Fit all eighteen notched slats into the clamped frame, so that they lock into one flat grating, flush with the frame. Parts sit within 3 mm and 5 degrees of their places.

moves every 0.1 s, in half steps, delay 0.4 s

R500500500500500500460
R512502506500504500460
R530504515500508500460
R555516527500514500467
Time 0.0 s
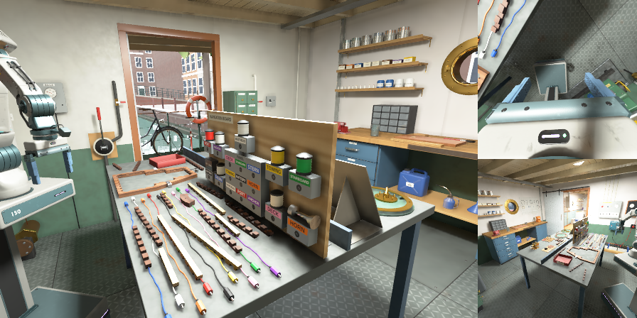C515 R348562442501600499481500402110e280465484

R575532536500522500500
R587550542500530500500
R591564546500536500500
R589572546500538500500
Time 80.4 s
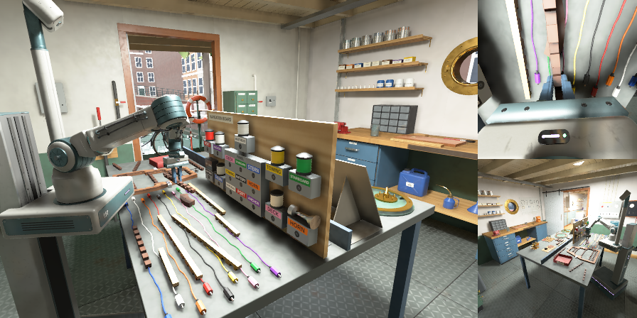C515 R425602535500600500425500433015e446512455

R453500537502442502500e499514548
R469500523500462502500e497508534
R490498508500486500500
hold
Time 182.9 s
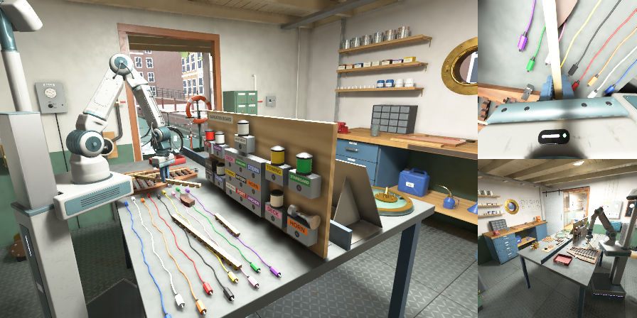C515 R408601542500600499464499407015e368466549

R435500614502444500500e447510531
R437500614500448500500e449512531
R439502611500450500500e455518533
R452520593502458502500e473526539
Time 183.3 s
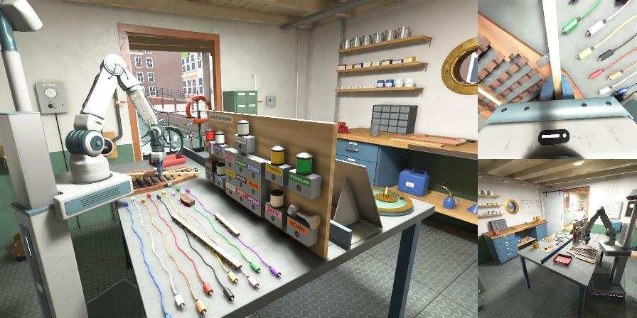C515 R394601566500600499507499400015e355465555

R466536569502470502500e493532544
R483542536500484500500
R496536512
R500524500
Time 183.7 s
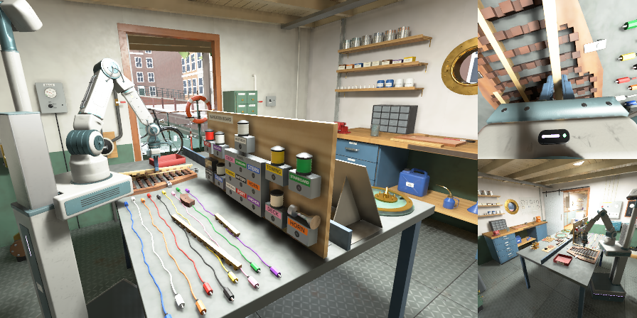C515 R383601587500600499540499408015e344468561

R502514498502500500500
R502506500
R500504498
hold
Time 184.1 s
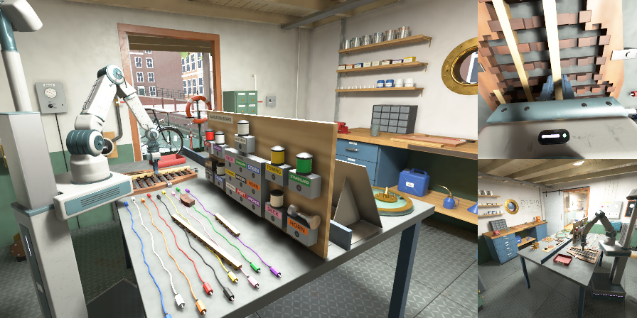C515 R378609596500600499553499415015e344474569

hold
R500498500
hold
hold
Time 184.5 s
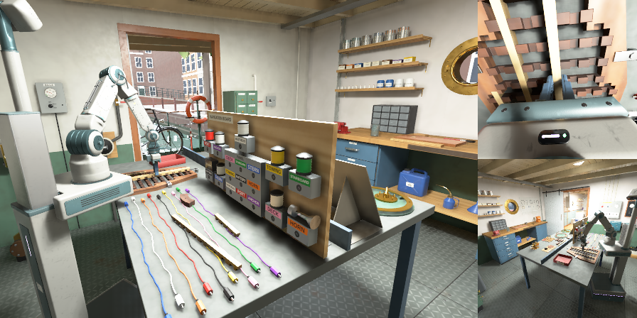C515 R378611596500600500553500415015e345475570

R502502502
R502504502
R502506504
R500506504
R500508502
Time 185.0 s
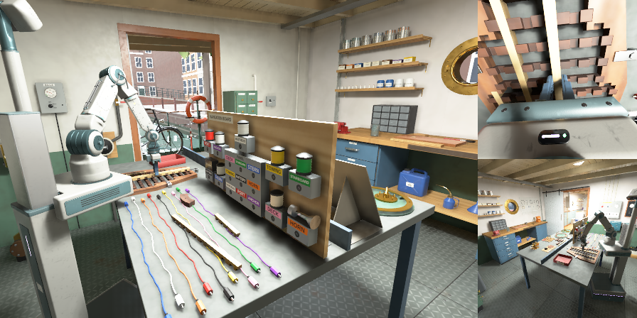C515 R378611596500600500553500415015e345475570

R500510502
R500510500
R500510500
R500510500
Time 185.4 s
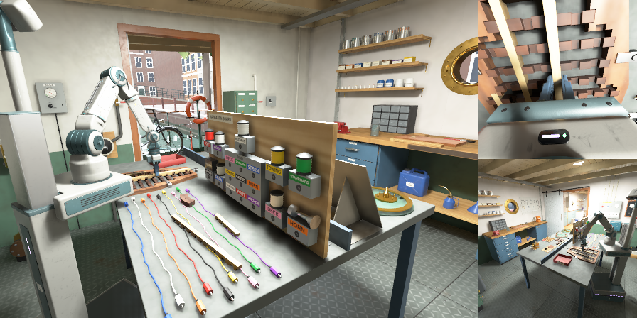C515 R378613597500600500553500415015e346476571

R500510500
R500512500
R500512500
R500512500
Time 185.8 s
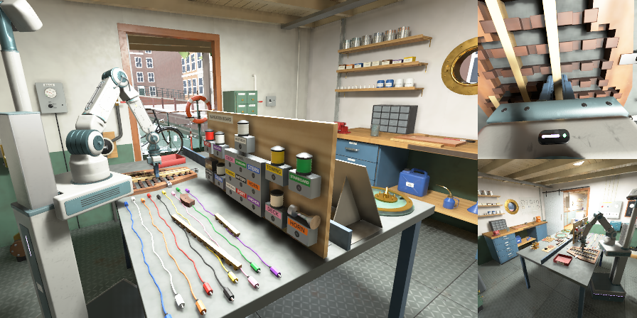C515 R378615597500600500553500415015e347477572

R500510500
R500510498
R500510498
R500500500
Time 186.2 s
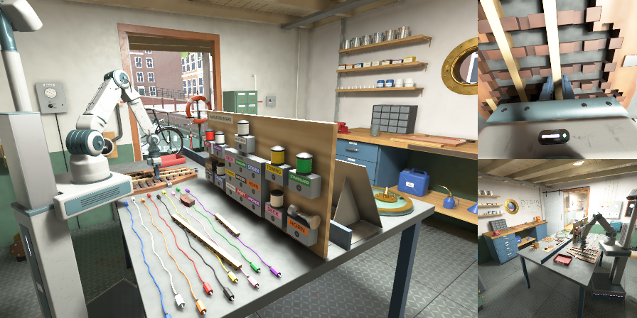C515 R378617597500600500552500415015e348479574

hold
hold
hold
hold
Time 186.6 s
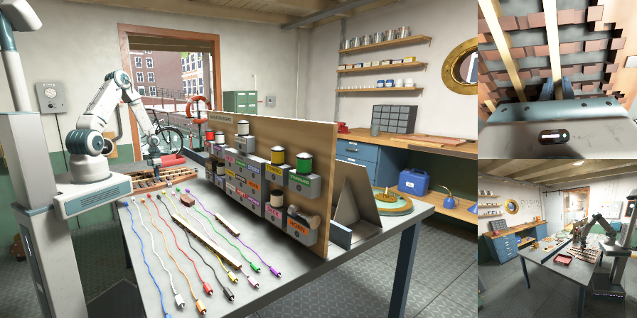C515 R378618597500600500553500415015e349479574

hold
R500500498500500500510
R500500498500500500508
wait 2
R500488500
R500466500
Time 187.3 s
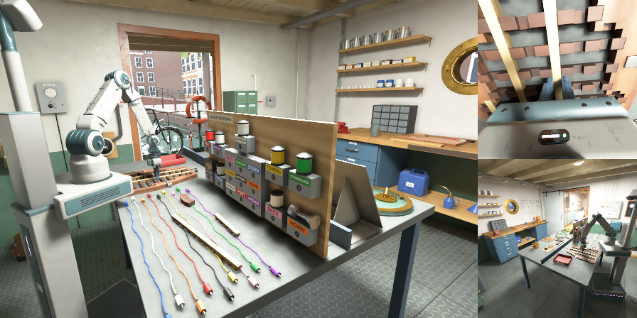C515 R378618597500600500553500415023e349479574

R508440498500502500500
R524416495500506500500
R552412483500512500522
R585430470500518500500
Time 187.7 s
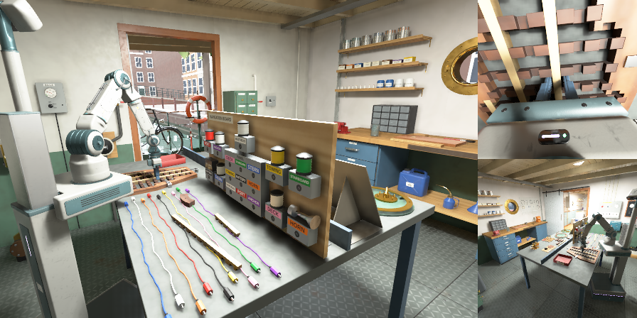C515 R378617597500600500552500415023e349479574

R609458457500524502500
R617480447498526502500
R616492437498528500500
R610498429500528498500e560514497
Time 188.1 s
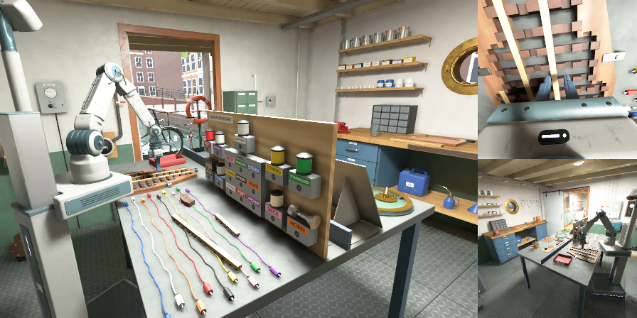C515 R383602595500600500549500413040e344470565

R606500423500530500500
R602502414500530500500
R596500408500532500500
R588500402500532498500
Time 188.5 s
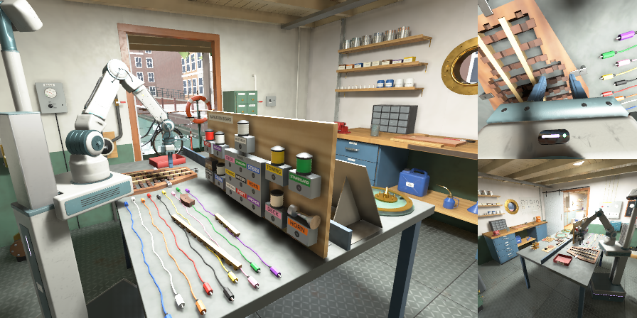C515 R406596585499600500532500405045e355470562

R581500398500532498500
R577500394500532500500
R571500388500534500500e559518473
R563500384500534500500
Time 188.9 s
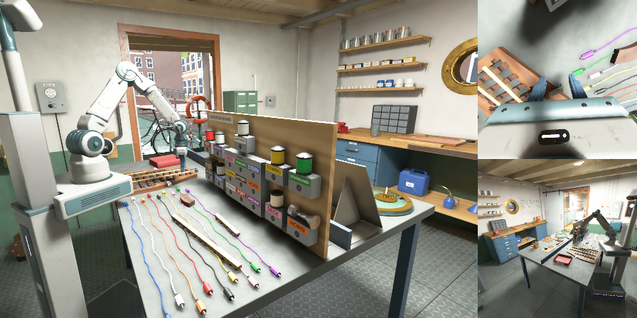C515 R428596568499600500511500401045e369473559

R553500381498532498500
R547500377498532500500
R541500375500532500500
R533500373500532500500
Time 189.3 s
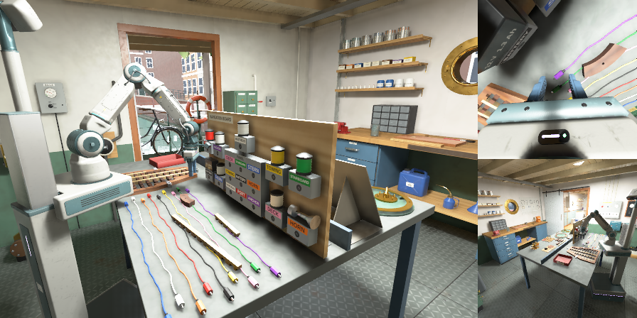C515 R444596546499600500488500401045e382476554

R525500371500532498500
R517500370500532500500
R509500370500530500500e543518447
R503500368498528500500
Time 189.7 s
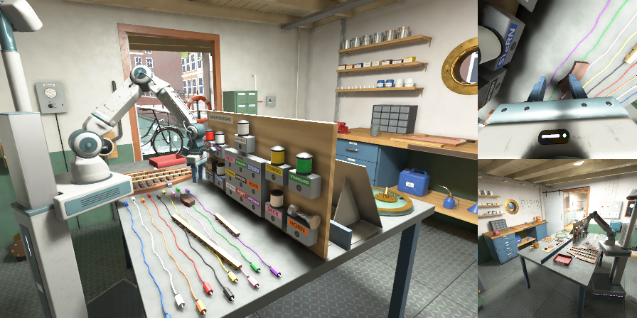C515 R454596521499600500465500406045e394479545

R495500370498528500500
R487500370500526500500
R483500380500524498500
R481500395500520498500
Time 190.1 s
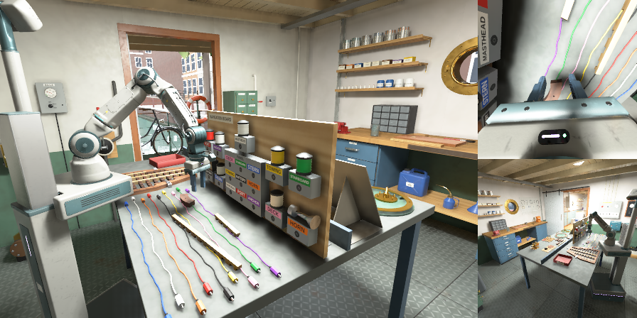C515 R459596497499600501447500415045e404482534

R482502424498514500500
R487508454498508500500
R494512480500504500500
R498512494500502500500
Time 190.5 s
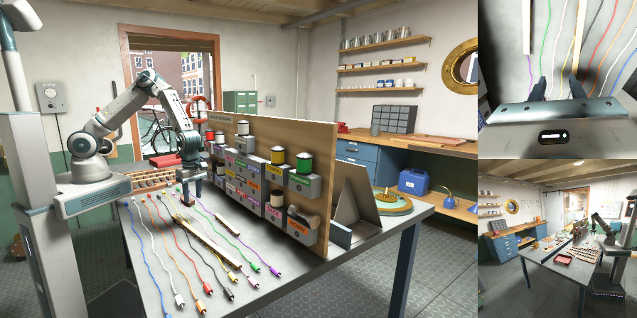C515 R457596467500600500430500428045e411485520

R500510498
hold
hold
hold
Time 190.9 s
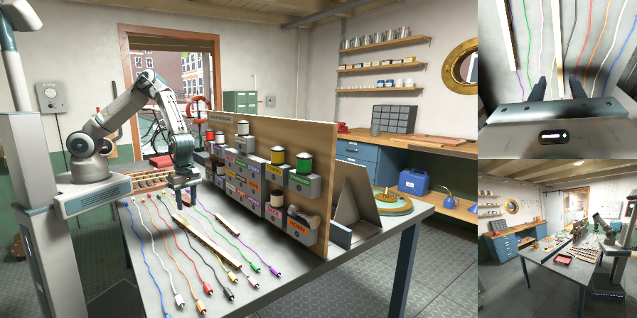C515 R454598456500600500425500434045e413487513

hold
hold
R512508482500500500487
R529516461e527536477
R548528437
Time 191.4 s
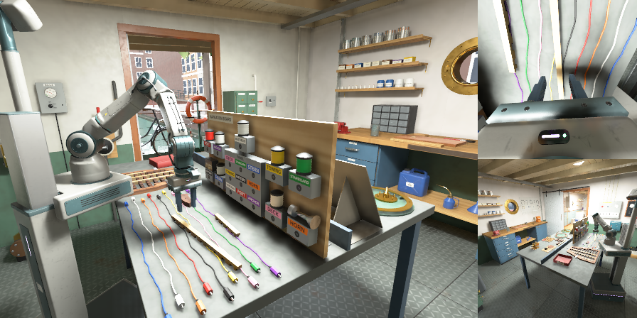C515 R454599455500600500425500434045e414488513

R560538425
R554552429
R541562445
R523556471
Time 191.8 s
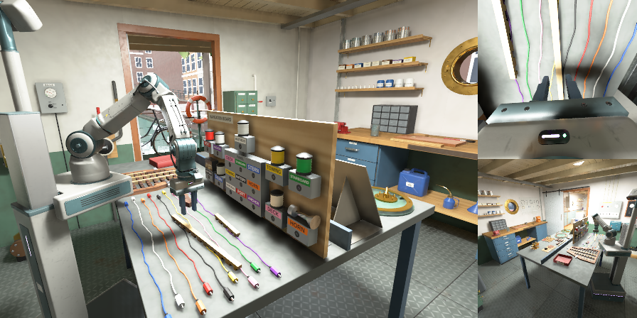C515 R458601450500600500425500434032e416491511

R508544488
R502530498
R500520500
R500510500
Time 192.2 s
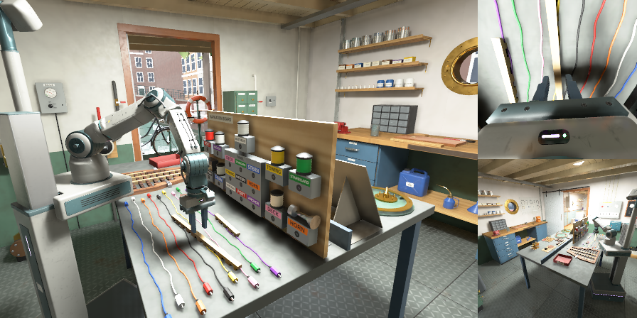C515 R468610438499600500425500434032e424506499

hold
hold
R500500502500500500468
hold
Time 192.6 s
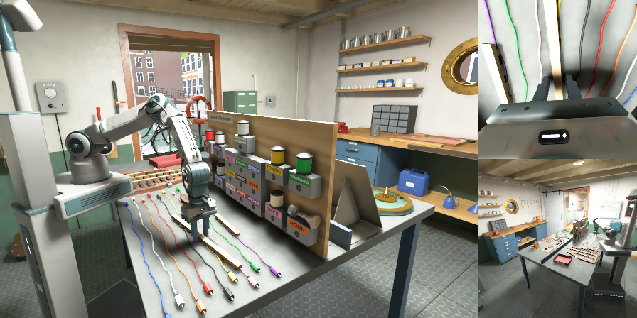C515 R469618437500600500425500434032e426511496

hold
hold
hold
hold
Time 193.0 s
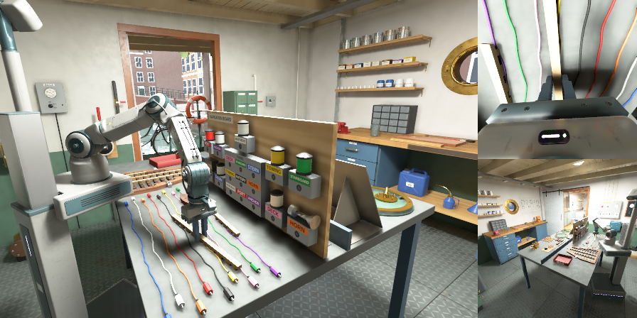C515 R469618437500600500425500434018e426511496

R500476500
R498452504
R491426522e481450532
R481420548e473436551
R468440581e466430571
R455468605e462436581
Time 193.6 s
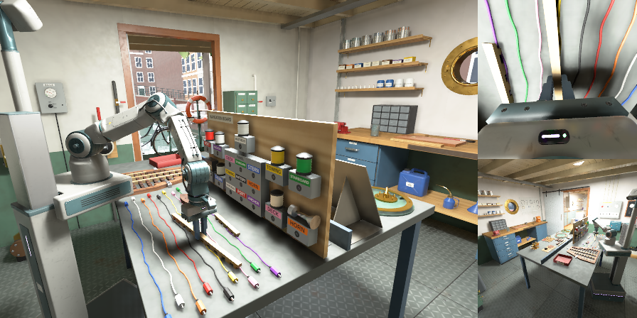C515 R469617437500600500425500434015e426510497

R447490617e460442583
R443496619e456448581
R441498619
R441500619
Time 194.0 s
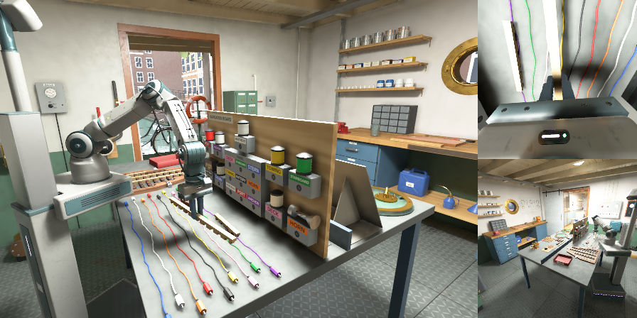C515 R464602449500600500425500434015e420498506

R439500617
R439498615
R437498612500496500500
R435498612500488500500
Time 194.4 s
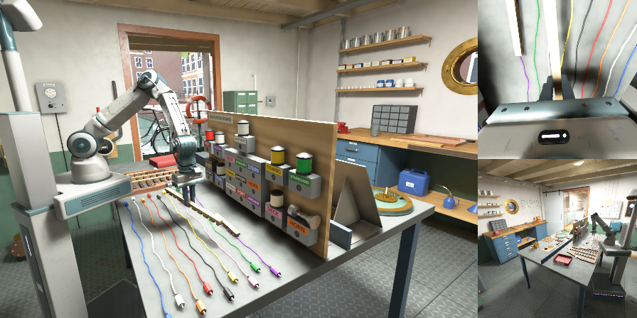C515 R452601473500600500425500434015e411486523

R433500612500474502500e433468548
R433500612500462502500e433470542
R433500610500454502500e431470532
R431498608502452500500e431470524
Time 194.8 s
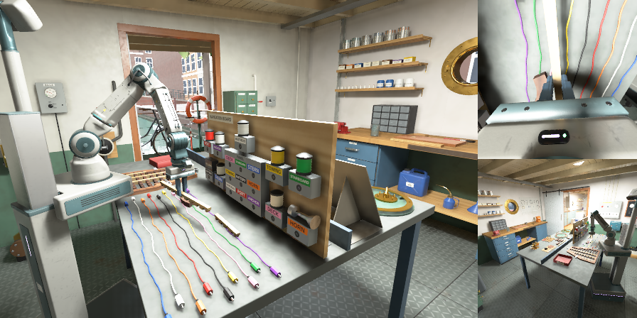C515 R439601497501600500426500432015e398477535

R429498608502448500500e433474522
R429500608500446500500
R429500608500446502500
R429500608500446502500
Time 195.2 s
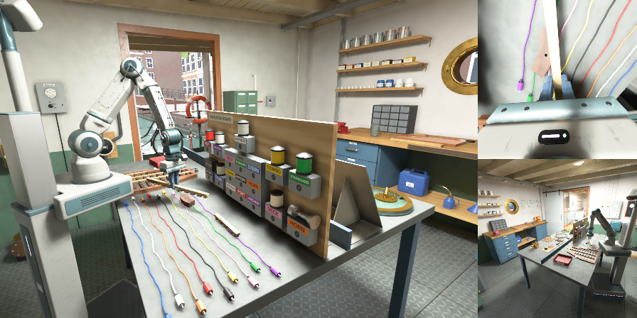C515 R425601520500600499448499415015e384471543

R429498608502446500500
R429500608502446500500
R429500606500446500500
R433500608500448500500
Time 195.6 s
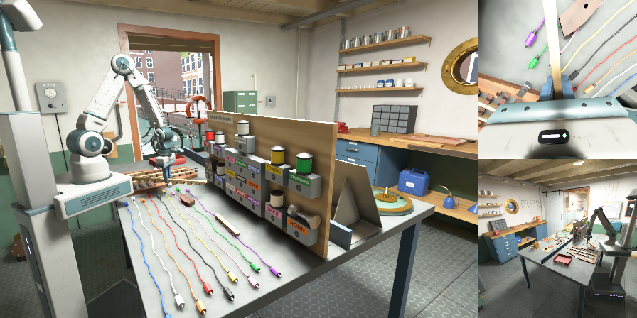C515 R410601542500600500483500401015e370466548

R435500610500452502500
R441504607502456502500
R456520587502464500500
R472536563502474500500
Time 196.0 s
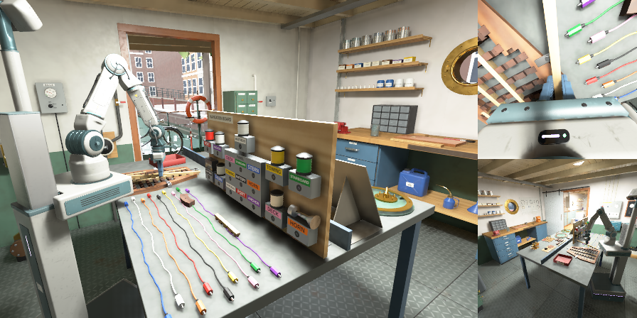C515 R397602562500600500517500402015e357465553

R489542534500486500500
R498536512e513524528
R502522498e512516516
R500512498e508508506
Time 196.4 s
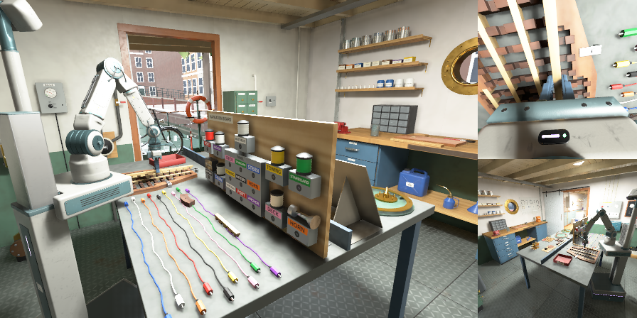C515 R385603583500600500547500412015e348467561

R500506498e506504502
R500504500e504504502
Re502502502
hold
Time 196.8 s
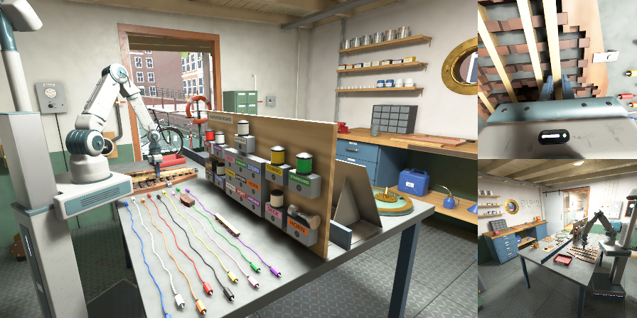C515 R383611587500600500553500415015e350473567

hold
R502500500
R502504502
R502506504
R500506504
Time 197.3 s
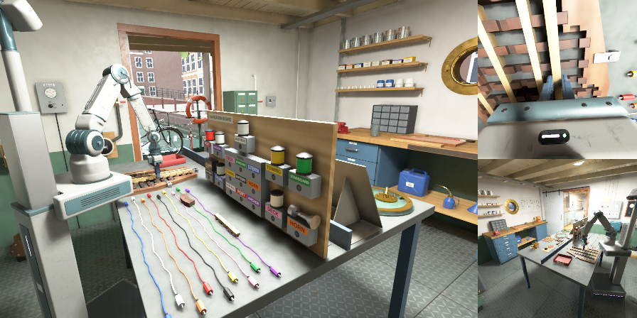C515 R383611587500600500552500415015e351473567

R500506502
R500508502
R500510500
R500510500
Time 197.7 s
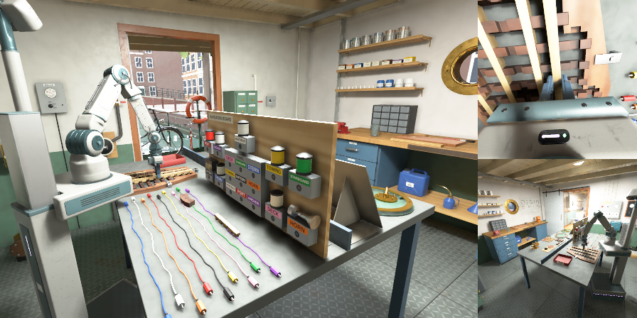C515 R383612588500600500552500415015e352474568

R500510500
R500510500
R500512500
R500512500
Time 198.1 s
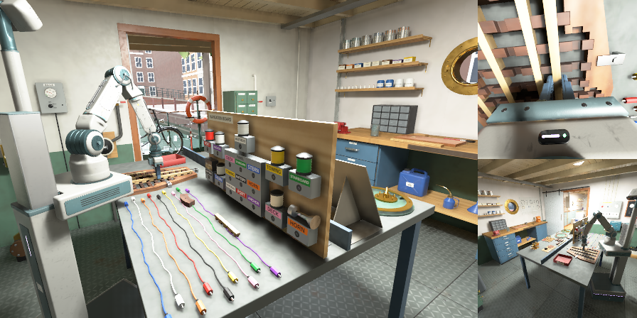C515 R383614588500600500552500415015e353475569

R500510500
R500510500
R500510500
R500512500
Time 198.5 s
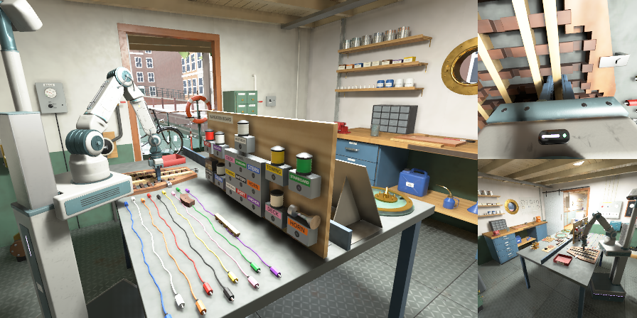C515 R383616588500600500552500415015e354476570

R500500500
hold
hold
hold
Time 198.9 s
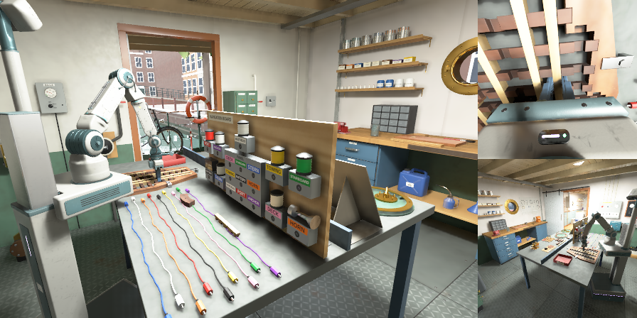C515 R383618588500600500552500415015e356478571

hold
hold
R500500500500500500510
R500500500500500500508
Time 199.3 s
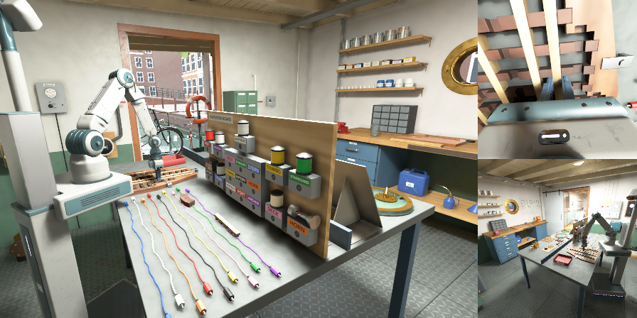C515 R383618588500600500552500415015e356478571

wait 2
R500492500
R500474500
R504448500500502500500
R518424502500508500500
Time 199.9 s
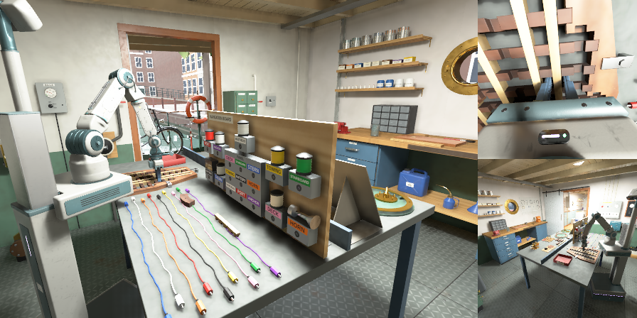C515 R383618588500600500552500415023e356478571

R538412509500518500522
R570422520500536500500
R595442526500550500500
R609468529500558500500
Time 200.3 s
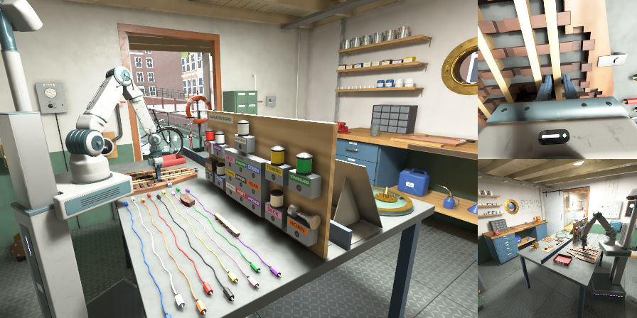C515 R383615588500600500552500415023e352474569

R609486529500560500500
R607496527500558500500
R607498527500558500500
R607500527500558500500
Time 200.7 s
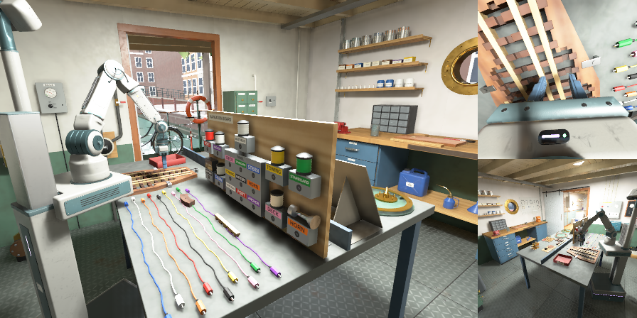C515 R396597592500600500531500405045e348470564

R607502529500560498500
R609502529500558498500
R607502529500554500500e557572531
R599500524500548500500
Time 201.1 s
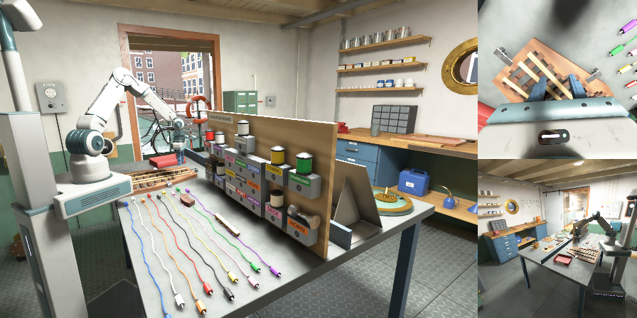C515 R418595598500600500490500401045e357479572

R583502522500538498500
R562500516502528498500
R542500509502518500500
R522498505
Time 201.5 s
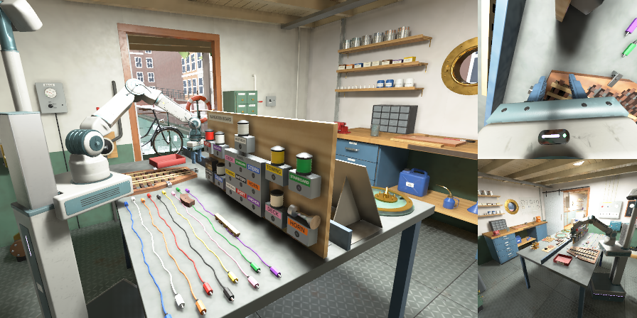C515 R438595603500600500455500411045e368493580

hold
hold
hold
B502500503
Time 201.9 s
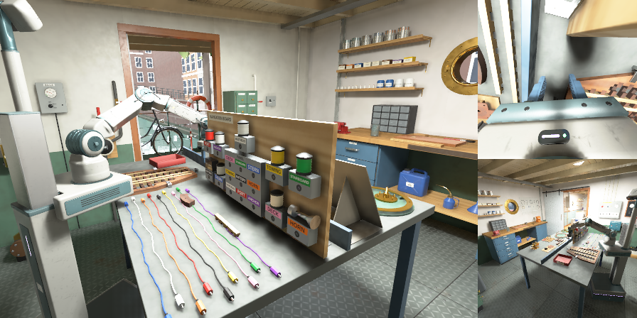C515 R453595607500600500434500425045e377502582

B509500514
B519501533
R498502506 B530501551
B535502559
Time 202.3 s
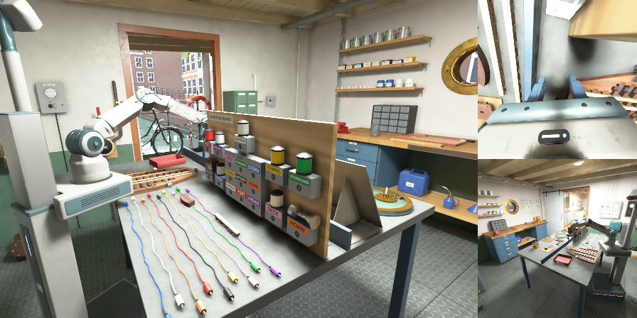C515 R455595607499600500432500426045e378503582

B534502555
B525501543
B513500521
R502498494
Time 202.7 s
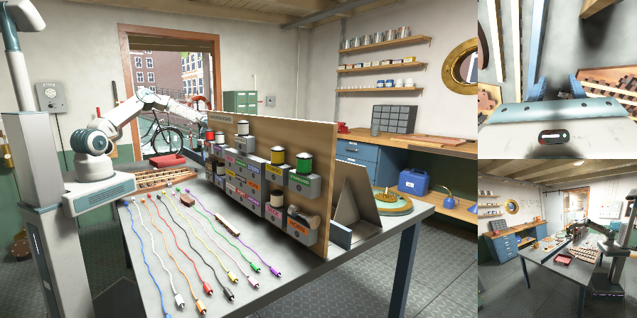C515 R449595623499600501439500421045e374503591

R504498494
hold
hold
hold
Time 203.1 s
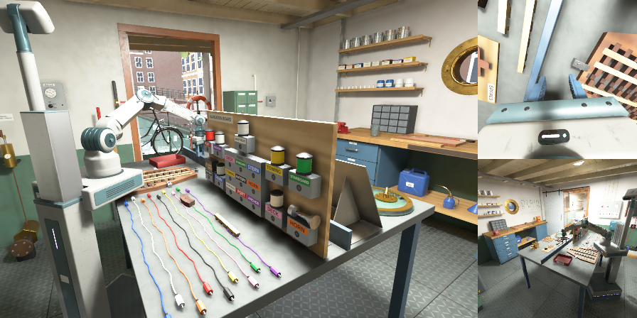C515 R436595647500600500449500414045e366503606

hold
R524500501500510500500
R550502503500520500500
R584508506500536500500
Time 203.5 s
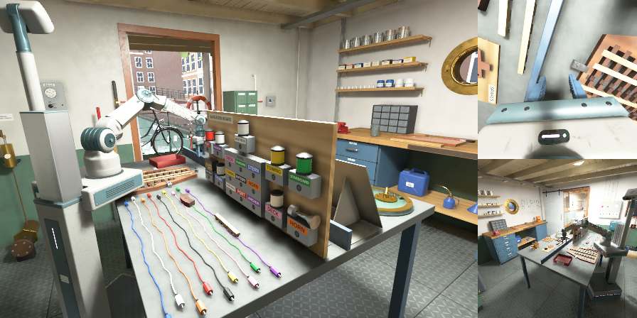C515 R437595646500600500449500414045e367503605

R600510508500546500500
R602510507500546500500
R590508506500540498500
R560510503500526498500
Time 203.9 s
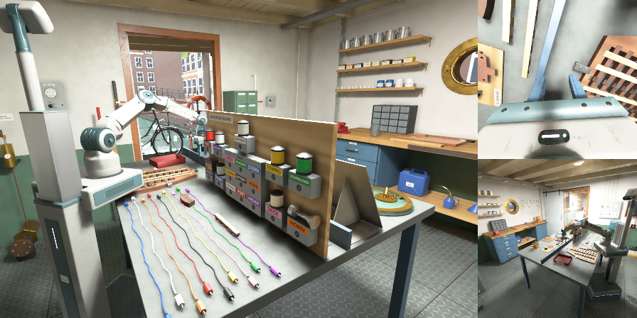C515 R442595646500600500443500418045e370506605

R530514503500512500500
R510514502502504500500
R504512500
hold
